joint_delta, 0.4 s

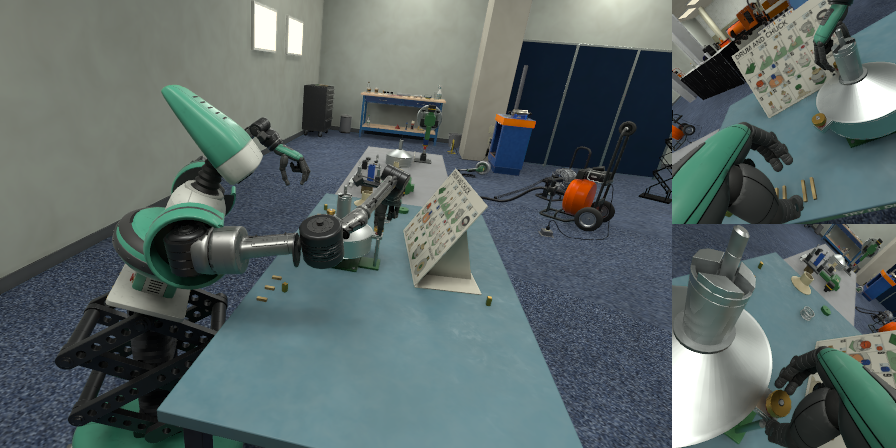R joints 120 18 -78 64 107 -73 -26, 650 27 134, -2 0 -100, 30 95 0, 36, tips 14 21 125, 24 72 126, 6 72 125, -10 41 66, -22 39 59. L joints 149 102 -82 135 103 -83 27, 414 301 201, 12 -13 -98, -97 20 -14, 36, tips 15 -21 124, 23 -72 125, 6 -72 125, -10 -40 66, -21 -39 60. Torso joints 81. Base. Camera 218 -1064 598, 24 90 -37, 97 -22 8

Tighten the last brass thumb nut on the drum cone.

R497523506522497503497501t500500500i500500500m500500500r500500501l500500501 L500500500500500500500499t500500500i500500500m500499500r500500500l500500499 B500500500
